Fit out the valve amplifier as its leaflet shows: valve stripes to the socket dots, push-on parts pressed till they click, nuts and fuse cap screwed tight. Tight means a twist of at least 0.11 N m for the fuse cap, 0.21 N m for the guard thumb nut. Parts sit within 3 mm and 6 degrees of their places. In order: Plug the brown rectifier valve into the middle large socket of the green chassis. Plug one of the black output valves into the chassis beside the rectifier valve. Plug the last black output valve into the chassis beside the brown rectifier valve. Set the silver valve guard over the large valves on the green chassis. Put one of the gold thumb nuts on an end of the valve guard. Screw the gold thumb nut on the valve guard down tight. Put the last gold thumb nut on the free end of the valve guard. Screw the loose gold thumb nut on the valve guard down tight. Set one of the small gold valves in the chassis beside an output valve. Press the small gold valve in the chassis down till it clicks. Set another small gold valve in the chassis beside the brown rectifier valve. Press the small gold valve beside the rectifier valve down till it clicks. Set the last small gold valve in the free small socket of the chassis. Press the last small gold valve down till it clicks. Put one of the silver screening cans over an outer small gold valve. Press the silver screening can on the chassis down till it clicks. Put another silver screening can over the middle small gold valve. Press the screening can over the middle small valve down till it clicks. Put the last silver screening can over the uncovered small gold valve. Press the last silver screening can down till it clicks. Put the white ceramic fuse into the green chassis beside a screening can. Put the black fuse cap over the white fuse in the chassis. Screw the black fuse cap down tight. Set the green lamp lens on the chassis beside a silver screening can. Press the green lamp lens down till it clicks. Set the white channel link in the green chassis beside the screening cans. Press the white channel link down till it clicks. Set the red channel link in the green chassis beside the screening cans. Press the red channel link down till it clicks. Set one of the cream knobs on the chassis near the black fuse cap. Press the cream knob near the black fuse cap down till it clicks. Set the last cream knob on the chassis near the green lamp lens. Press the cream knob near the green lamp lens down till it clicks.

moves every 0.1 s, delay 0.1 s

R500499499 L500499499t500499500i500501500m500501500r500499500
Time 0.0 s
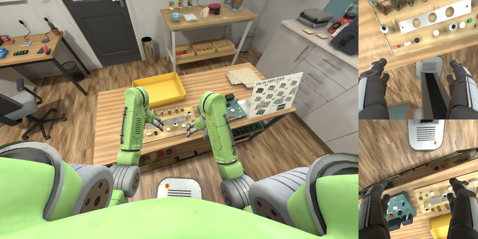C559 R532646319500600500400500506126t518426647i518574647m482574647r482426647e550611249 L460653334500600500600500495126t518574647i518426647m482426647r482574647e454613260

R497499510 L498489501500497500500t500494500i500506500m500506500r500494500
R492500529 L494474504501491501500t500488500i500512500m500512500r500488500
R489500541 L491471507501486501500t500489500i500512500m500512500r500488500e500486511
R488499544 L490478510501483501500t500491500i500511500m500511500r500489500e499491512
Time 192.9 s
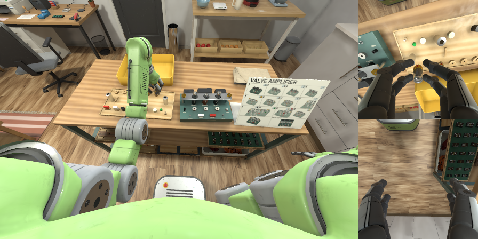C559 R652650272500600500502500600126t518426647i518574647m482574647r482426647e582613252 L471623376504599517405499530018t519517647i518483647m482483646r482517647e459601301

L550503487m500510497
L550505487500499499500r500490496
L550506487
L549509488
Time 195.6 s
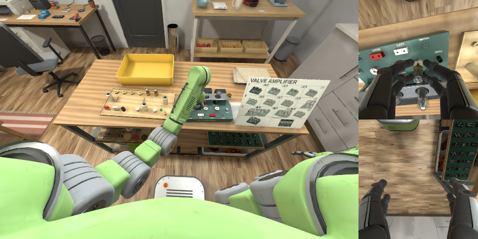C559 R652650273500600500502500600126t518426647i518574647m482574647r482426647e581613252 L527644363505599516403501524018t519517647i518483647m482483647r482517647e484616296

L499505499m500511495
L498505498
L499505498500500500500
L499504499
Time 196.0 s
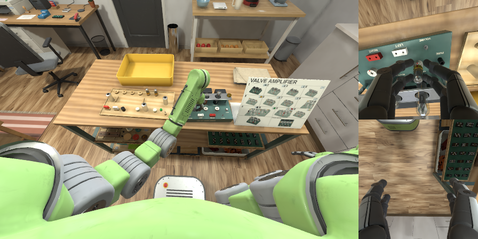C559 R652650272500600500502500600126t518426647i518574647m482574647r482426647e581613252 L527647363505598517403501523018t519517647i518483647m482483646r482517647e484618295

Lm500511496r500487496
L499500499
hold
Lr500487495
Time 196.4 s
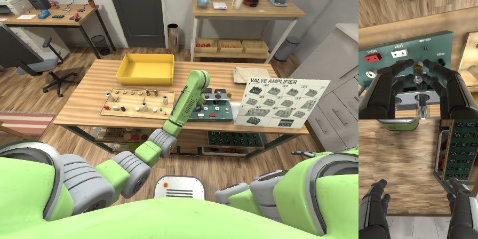C559 R652650272500600500502500600126t518426647i518574647m482574647r482426647e581613252 L527648363505598517403501523018t519517647i518483647m482483646r482517647e483618295

Lt500503500i500497500m500508497r500491496
Lt500506500i500494500m500504497r500495496
Lm500503497r500496496
Lm500502498r500497497
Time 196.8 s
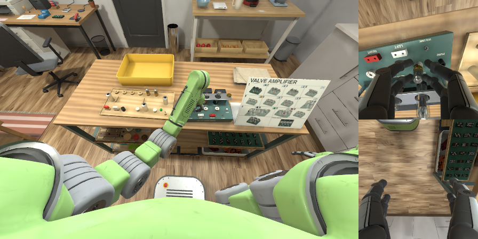C559 R652650272500600500502500600126t518426647i518574647m482574647r482426647e581613252 L527648363505598517403501523025t519521647i518480647m482482646r482517646e483618295

Lm500502499r500498498
Lm500501499r500499499
Lm500501500r500500499
L499498499m500499500r500501500
Lr500501501
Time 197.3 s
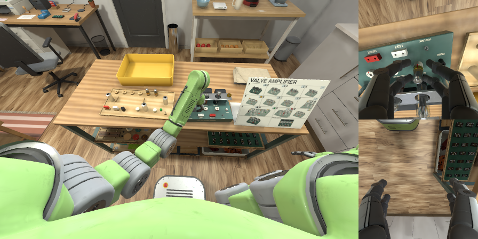C559 R652650272500600500502500600126t518426647i518574647m482574647r482426647e581613252 L527648363505598517403501523030t519523647i518477647m482481645r482518644e483618295

L499496499m500498501r500502502
L499493499m500497501r500503502
L499487500500502501500r500503501
L498483500500504501500m500498501
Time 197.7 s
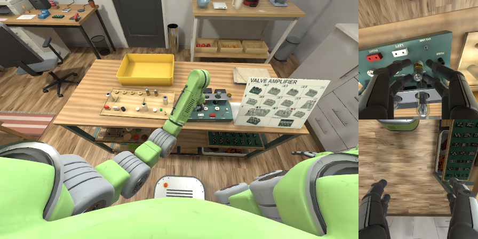C559 R652650272500600500502500600126t518426647i518574647m482574647r482426647e581613252 L527646363505598517403501523030t519523647i518477647m482479646r482520646e484618295

L498488499500503501500
L499496499
hold
hold
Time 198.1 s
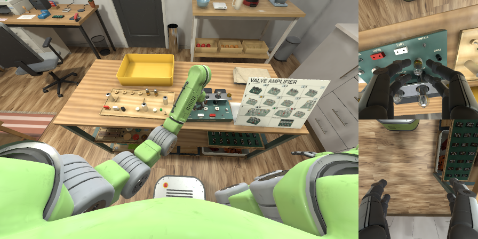C559 R652650273500600500502500600126t518426647i518574647m482574647r482426647e581613252 L527642363504598517404500527030t519523647i518477647m482477647r482522646e484615296

L498499499t500497500i500503500m500503500r500498501
Lt500492500i500509500m500508500r500493501
L499501499t500489500i500511500m500511500r500489500
L499504499t500492497i500512496m500512496r500488496
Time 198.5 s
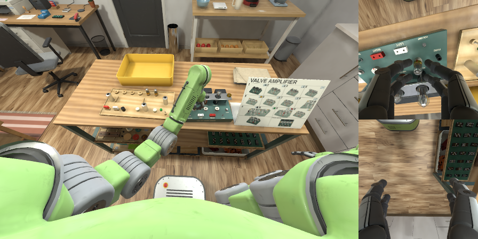C559 R652650272500600500502500600126t518426647i518574647m482574647r482426647e581613252 L526642364504598517404500527020t519518647i518482647m482481647r482519647e484615296

L499508500t500499500i500502500m500502500r500498500
L499512500t500499500i500501500m500501500r500499500
L499514500t500491497i500513495m500513495r500487495
L499517500499500500500t500494498i500508497m500509497r500491497
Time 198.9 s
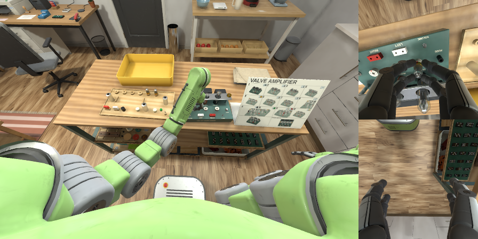C559 R652650273500600500502500600126t518426647i518574647m482574647r482426647e581613253 L527645364505598517404500527009t519513646i518488646m482487646r482513646e484616296

L499515499t500497499i500505498m500508498r500492498
Lt500503501i500497501m500504499r500496499
hold
Lt500499500i500501500m500508498r500492498
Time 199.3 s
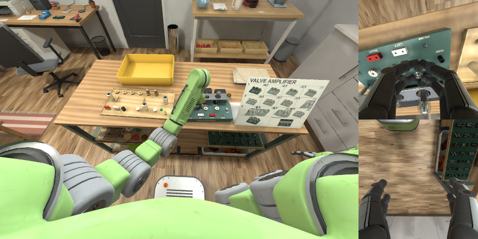C558 R652650273500600500502500600126t518426647i518574647m482574647r482426647e582613254 L527646365505598519404500527000t519510645i518493644m482487645r482514645e484618297

L498513500
hold
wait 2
L498511499
L498499498t500502500i500499500m500505499r500494499
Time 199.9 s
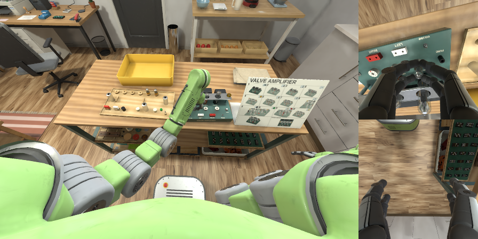C559 R652650273500600500502500600126t518426647i518574647m482574647r482426647e582613254 L527646365505598519404500527000t519509645i518494644m482487645r482514645e484618297

L498487498t500508501i500491502m500498501r500501501
L498479498t500514501i500483502m500490501r500509501
L496475499t500514501i500482502m500488501r500512501
L482476505500501500500t500509501
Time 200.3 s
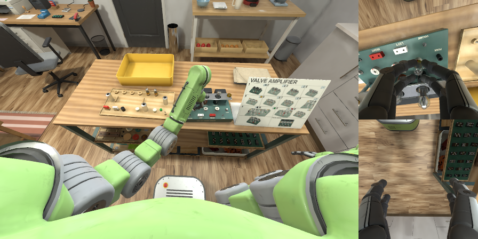C559 R652650272500600500502500600126t518426647i518574647m482574647r482426647e581613252 L526641363505599516404500527013t519516646i518487645m482485645r482515645e484614296

L467478515
L457483521500501500500
L453490524500501500500
L451494525500502500500
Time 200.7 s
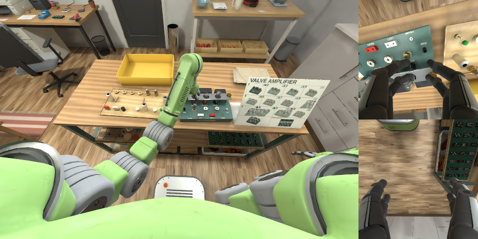C559 R652650273500600500502500600126t518426647i518574647m482574647r482426647e581613253 L515633370505598517404500528034t519525647i518475646m482476646r482525646e480609301

L450495524
L450496523500501501500
L451497523500501501500
L451499524500501500500
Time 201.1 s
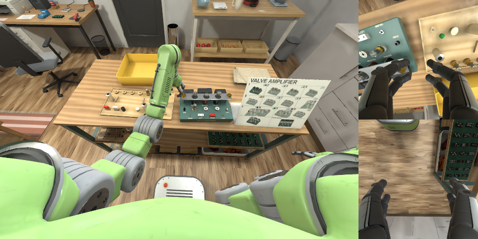C559 R652650272500600500502500600126t518426647i518574647m482574647r482426647e582613252 L494631381505599516405500530034t519525647i518475646m482475646r482525646e470606307

L450500524501501500500
L450502524501501500500
L451505524501502500500
L451508523
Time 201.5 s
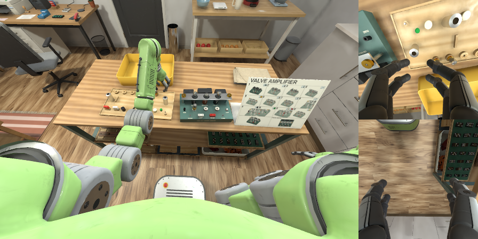C559 R652650272500600500502500600126t518426647i518574647m482574647r482426647e582613252 L473631392506599515405500532034t519525647i518475646m482475646r482525646e460603314

L452512523501501500500
L454518522501501500500
L458523520
L468529515501501501500
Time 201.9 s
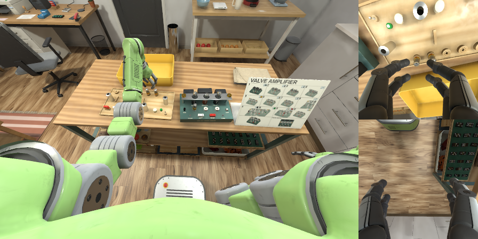C559 R652650272500600500502500600126t518426647i518574647m482574647r482426647e582613252 L453637403506599515406501535034t519525647i518475646m482475646r482525646e450600320

L479530509
L491519503
L498507500
hold
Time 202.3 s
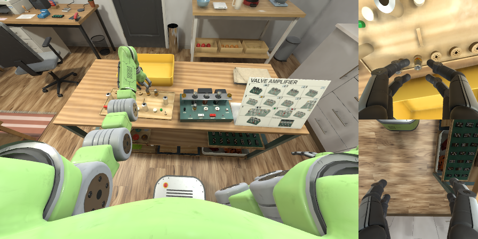C559 R652650272500600500502500600126t518426647i518574647m482574647r482426647e582613252 L443648408506599515407500536034t519525647i518475646m482475646r482525646e446599322

hold
hold
hold
L500500499
Le501492498
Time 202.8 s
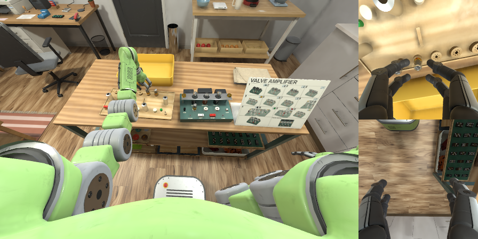C559 R652650272500600500502500600126t518426647i518574647m482574647r482426647e582613252 L443648408506599516406500535034t519525647i518475646m482475646r482525646e446599322

hold
hold
hold
L500509499501499499500
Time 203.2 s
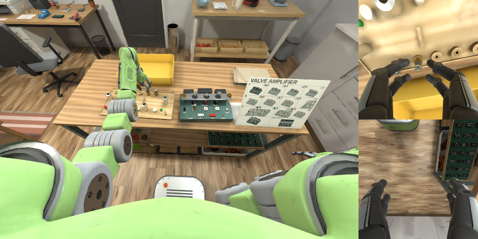C559 R652650272500600500502500600126t518426647i518574647m482574647r482426647e582613252 L443648408506599516406500535034t519525647i518475646m482475646r482525646e446598322

L500518498501498499500
L500521498
L499517499
L499512499
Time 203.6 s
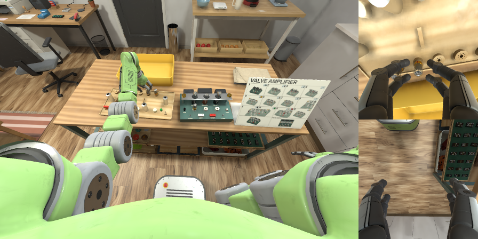C559 R652650272500600500502500600126t518426647i518574647m482574647r482426647e582613252 L443655408506598516406500534034t519525647i518475646m482475646r482525646e446601321

L499506499
L500502498
L500501498
hold
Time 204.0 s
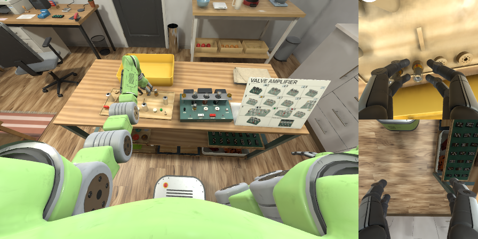C559 R652650272500600500502500600126t518426647i518574647m482574647r482426647e582613252 L443658408506598516406500534034t519525647i518475646m482475646r482525646e446602321

hold
Lt500497500i500502500m500502500r500498500
Lt500495500i500505500m500504500r500496500
Lt500495500
Lt500495500i500505500m500504500r500496500
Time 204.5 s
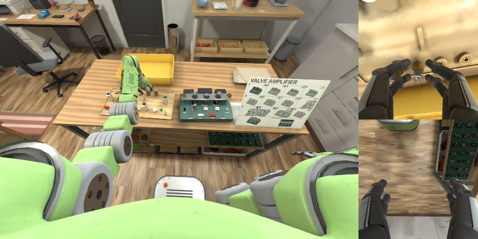C559 R652650272500600500502500600126t518426647i518574647m482574647r482426647e582613252 L443658408506598516406500534028t519521647i518477646m482478646r482523646e446602321

Lt500496500i500505500m500504500r500496500
Lm500504500r500496500
Lt500497499i500504499m500504499r500496499
Lt500492497i500511496m500511496r500489496
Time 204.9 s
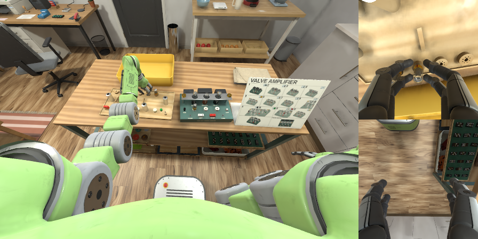C559 R652650272500600500502500600126t518426647i518574647m482574647r482426647e582613252 L443658408506598516406500534019t519517647i518482646m482482646r482519646e446602321

Lt500488495i500517493m500517493r500483493
Lt500491496i500513495m500515494r500485494
Lt500507503i500493503m500500501r500499501
L499496499
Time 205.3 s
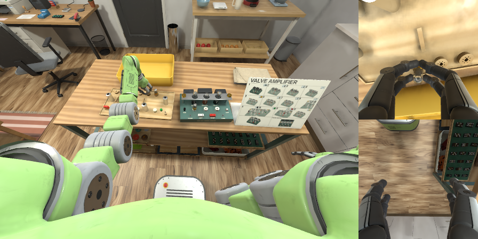C559 R652650272500600500502500600126t518426647i518574647m482574647r482426647e582613252 L443659408506598516406500534000t519508643i518494642m482483645r482517645e446602321

L499493499
L499488499i500495502
L500484499m500502500
L499479499m500503500r500497500
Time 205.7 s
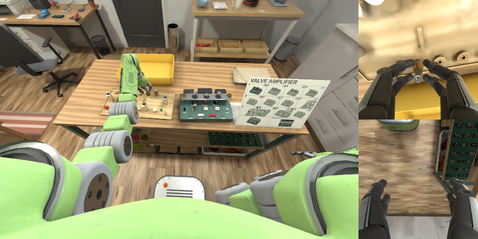C559 R652650272500600500502500600126t518426647i518574647m482574647r482426647e582613252 L443655408506598517406500534017t519517647i518484646m482481647r482518647e446601321

L500477498
L499484499m500504500
Lm500504499r500497499
L499499499r500496499
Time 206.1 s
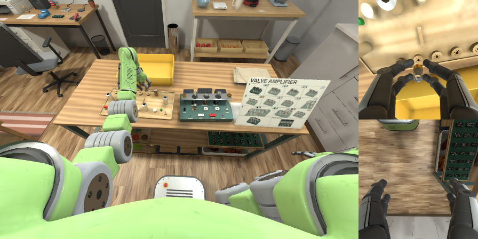C559 R652650272500600500502500600126t518426647i518574647m482574647r482426647e582613252 L443648408506598517406500534017t519517647i518483647m482482648r482518648e446599322

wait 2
Lm500504498r500496498
hold
L499499498m500505498r500495498
Lm500505498
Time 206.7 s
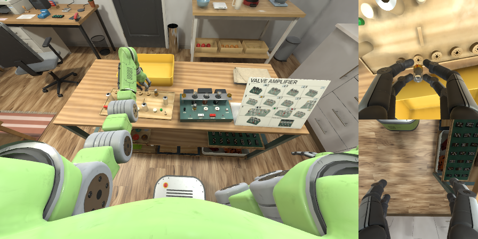C559 R652650272500600500502500600126t518426647i518574647m482574647r482426647e582613252 L443648408506598516406500534017t519517647i518483647m482482647r482518647e446599322

hold
hold
L503481498m500505498
L506462496r500494498
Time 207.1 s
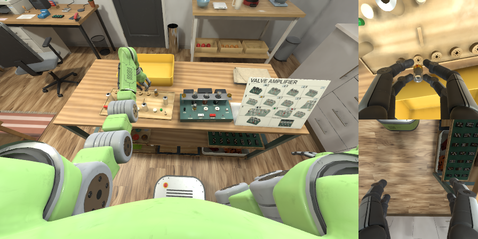C559 R652650272500600500502500600126t518426647i518574647m482574647r482426647e582613252 L443647408506599516406500534017t519517647i518483647m482482647r482518647e446599321

L513455493
L521457490
L529460487m500506498
L535464484499499500500r500494498
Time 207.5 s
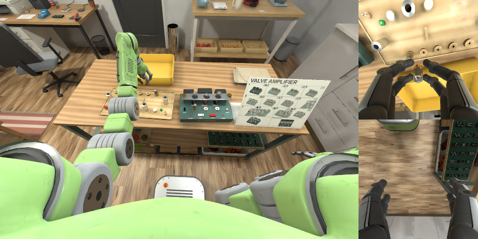C559 R652650272500600500502500600126t518426647i518574647m482574647r482426647e582613252 L450629405506598517406500534018t519517647i518483647m482482647r482518647e449595322

L541469482
L544474481499499500500r500493498
L546479480
L548483479
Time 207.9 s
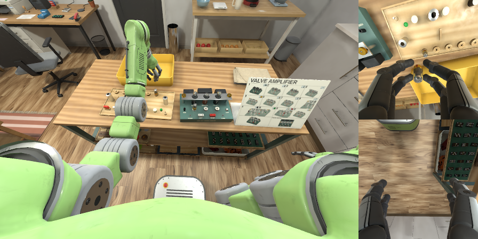C559 R652650272500600500502500600126t518426647i518574647m482574647r482426647e582613252 L468617397505598517405500532018t519517647i518483647m482482646r482518647e457592319

L549488478500499500500m500507499
L549492478
L549496478499499499500m500507498
L548498478499499499500
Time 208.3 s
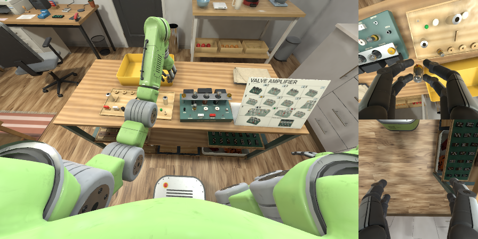C559 R652650272500600500502500600126t518426647i518574647m482574647r482426647e582613252 L489612388505598518405499531018t519517647i518483647m482482647r482517647e468590314

L548501478r500493497
L548503479500499500500m500507497
L547506479r500492497
L547509479500499499500
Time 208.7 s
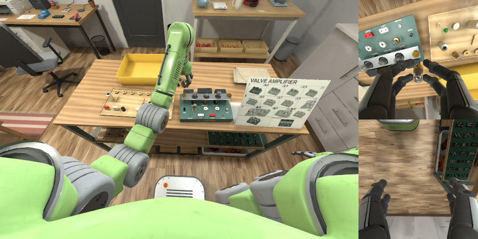C559 R652650272500600500502500600126t518426647i518574647m482574647r482426647e582613252 L510613379504598517404499529018t519517647i518483647m482483647r482517646e478592309

L546514479m500508498
L545517479
L543522480500499500500
L540526481r500492498
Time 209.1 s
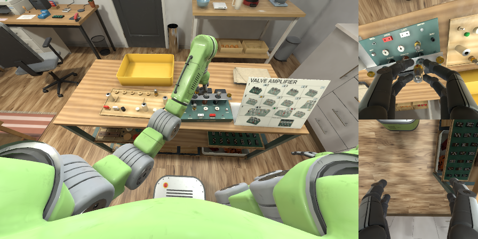C559 R652650272500600500502500600126t518426647i518574647m482574647r482426647e581613252 L530620370505598517404500528018t519517647i518483647m482483647r482517646e488597305

L533531484500499499500m500508497
L525534488
L516536492
L508534495m500508497r500491497
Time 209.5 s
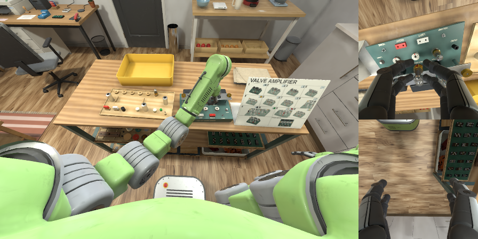C559 R651650272500600500502500600126t518426647i518574647m482574647r482426647e581613252 L544634364504599517404499527018t519517647i518483647m482483647r482518647e495605301

L502522497
hold
hold
hold
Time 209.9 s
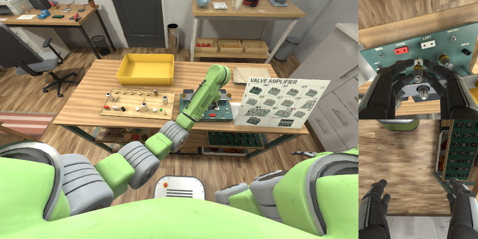C559 R651650272500600500502500600126t518426647i518574647m482574647r482426647e581613252 L546642363505598517404500527018t519517647i518483647m482483647r482518647e495610299

Lm500509497
Lr500490497
hold
L498499500
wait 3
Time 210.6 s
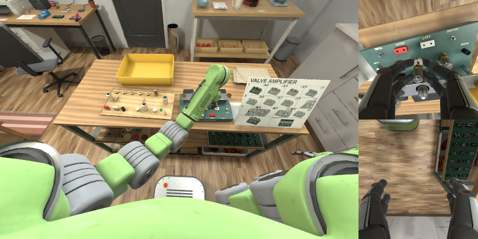C559 R652650272500600500502500600126t518426647i518574647m482574647r482426647e581613252 L545642364505598517404500527018t519517647i518483647m482483647r482517647e495610299

L499502498500499500500r500490497
L499506497499498501500
L499507498
L499505499
L499504499
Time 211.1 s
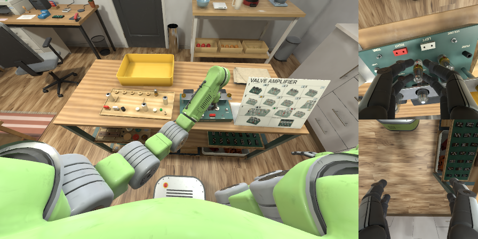C559 R652650272500600500502500600126t518426647i518574647m482574647r482426647e581613252 L545644363503599516403499525018t519517647i518483647m482483647r482517647e495610299

L499505499
L499505499r500489496
L499503499
L499501499m500510497
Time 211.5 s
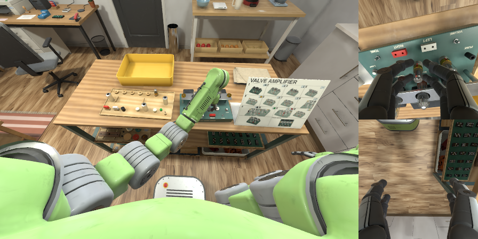C559 R652650272500600500502500600126t518426647i518574647m482574647r482426647e581613252 L545647363503599516403499525018t519517647i518483647m482483647r482517647e495611298

hold
hold
hold
Lt500505500i500494500m500504497r500495497
Lt500506500m500502497r500497497
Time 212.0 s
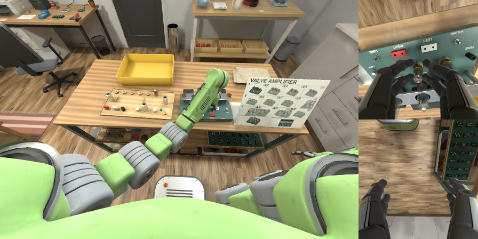C559 R652650272500600500502500600126t518426647i518574647m482574647r482426647e581613252 L545648363504599516403499525018t519517647i518483647m482483647r482517647e495611298

Lm500502497r500498497
Li500497500m500501498r500499498
Lm500501499r500500499
Lm500500499r500501500
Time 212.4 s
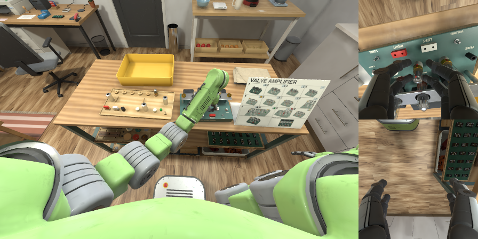C559 R652650272500600500502500600126t518426647i518574647m482574647r482426647e581613252 L545648363504599516403499525029t519523647i518478647m482481645r482518645e495611298

Lm500499501r500502501
Lr500502501
L499497499m500498501r500503501
L499495499m500497501r500503501
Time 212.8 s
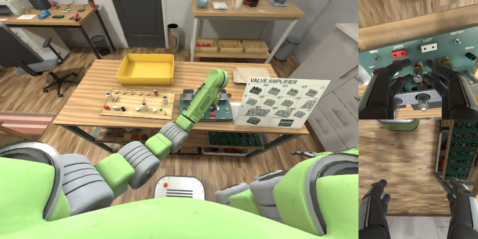C559 R652650272500600500502500600126t518426647i518574647m482574647r482426647e581613252 L545648363504599516403499525030t519523647i518477647m482480645r482520645e495611298

L499490499
L498485499501501500500r500502501
L498485499501502499500
hold
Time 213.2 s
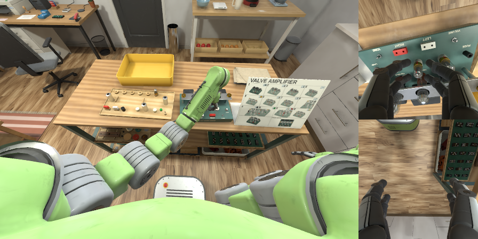C559 R652650272500600500502500600126t518426647i518574647m482574647r482426647e581613252 L545644363504599517403499526030t519523647i518477647m482478646r482522646e495610299

L499498499
hold
hold
Lt500494500i500506500m500505501r500494500
L499499499499500501500t500488500i500512500m500510501r500489500
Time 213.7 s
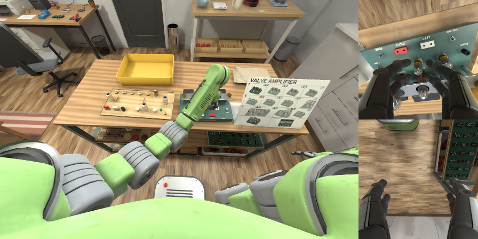C559 R652650272500600500502500600126t518426647i518574647m482574647r482426647e581613252 L545642363505598517404500527030t519523647i518477647m482478646r482523647e495610299

L499501499t500494500i500506500m500506500r500494500
L499504499500500500500t500490496i500514495m500514495r500486495
L499508499t500497500i500503500m500503500r500498500
L499511500t500495499i500507498m500507498r500493498
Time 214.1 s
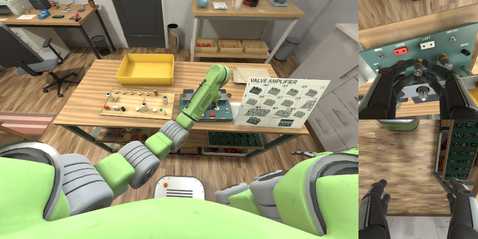C559 R652650272500600500502500600126t518426647i518574647m482574647r482426647e581613252 L545643363504599516404499527011t519513646i518486646m482486646r482514646e495609299

L499514501t500491497i500513495m500513495r500487495
L499519500t500495498i500507497m500508497r500492497
L498520499t500500499i500501499m500506498r500494498
Lt500503501i500496501m500502500r500497500
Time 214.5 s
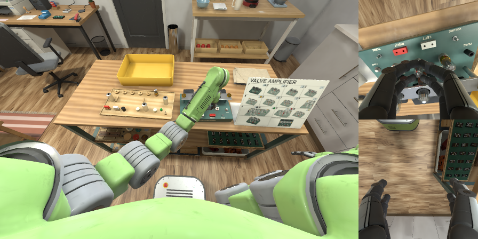C558 R652650273500600500502500600126t518426647i518574647m482574647r482426647e582613254 L546645365505598518404500527000t519507645i518495644m482489645r482513645e496611300

hold
Lt500499500i500501500m500505500r500493500
Lm500505499
hold
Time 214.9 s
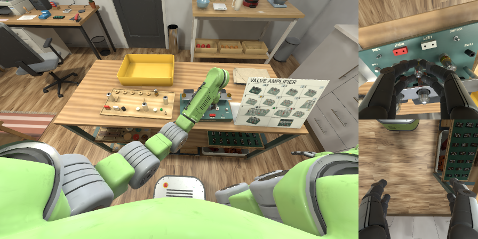C558 R652650273500600500502500600126t518426647i518574647m482574647r482426647e582613254 L546645365505598519404500527002t519509645i518492644m482488644r482514644e496611300

L498509500t500500499i500501500m500506499r500492499
L498497499t500505500i500495501m500500501r500498500
L498485498t500513501i500486502m500492501r500506501
L498478498t500516502i500482502m500488501r500511501
